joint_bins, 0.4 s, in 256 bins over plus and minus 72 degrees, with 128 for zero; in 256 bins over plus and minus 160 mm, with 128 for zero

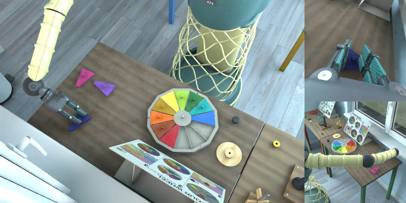R joints 92 39 57 57 -14 -70 74, 911 -273 846, -9 78 -62, 99 12 0, 32. Torso joints 638. Camera 1171 336 1977, -39 -28 -88, -53 85 -4

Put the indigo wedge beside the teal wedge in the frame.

128 128 128 128 127 129 128 0 129
